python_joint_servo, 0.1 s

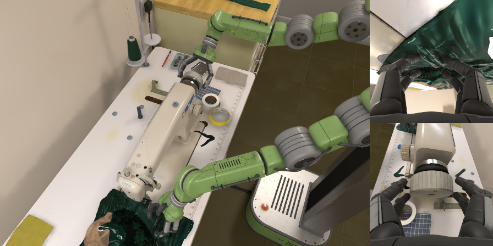R joints -7 36 15 41 77 -97 24, 656 63 177, 8 75 -66, 98 7 20, 97, tips 18 -56 147, 18 56 147, -18 56 147, -18 -56 147. L joints 39 9 37 33 155 58 94, 524 596 24, 31 42 -85, -81 59 0, 45, tips 18 31 147, 18 -30 146, -18 -31 147, -18 31 147. Torso joints 802. Camera 324 780 963, 27 -52 -81, -89 -46 0
right.servo_j([-0.129, 0.634, 0.255, 0.708, 1.352, -1.690, 0.422])
right.gripper.move(0.097)
right.move_thumb(0.018, -0.056, 0.147)
right.move_index(0.018, 0.056, 0.147)
right.move_middle(-0.018, 0.056, 0.147)
right.move_ring(-0.018, -0.056, 0.147)
left.servo_j([0.678, 0.164, 0.647, 0.583, 2.697, 1.016, 1.636])
left.gripper.move(0.045)
left.move_thumb(0.018, 0.031, 0.147)
left.move_index(0.018, -0.030, 0.146)
left.move_middle(-0.018, -0.031, 0.147)
left.move_ring(-0.018, 0.031, 0.147)
torso.move(0.802)

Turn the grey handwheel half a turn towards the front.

right.servo_j([-0.131, 0.643, 0.249, 0.700, 1.349, -1.683, 0.417])
right.move_thumb(0.018, -0.057, 0.146)
right.move_index(0.018, 0.057, 0.146)
right.move_middle(-0.018, 0.057, 0.146)
right.move_ring(-0.018, -0.057, 0.146)
left.servo_j([0.679, 0.172, 0.633, 0.575, 2.701, 1.002, 1.641])
left.gripper.move(0.047)
left.move_index(0.018, -0.032, 0.147)
left.move_ring(-0.018, 0.030, 0.147)
